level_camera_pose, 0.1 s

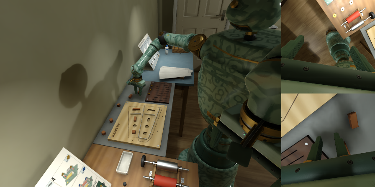R -76 705 939, -5 100 -3, -82 -2 58, 29. L 177 319 157, 0 100 0, -43 0 90, 110. Base. Camera 762, -5 60 80, 100 8 0
R481676485495600497418498558029 L544580289500600500457500590110 B500500500

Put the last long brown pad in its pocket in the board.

R482677497498600499411499546029
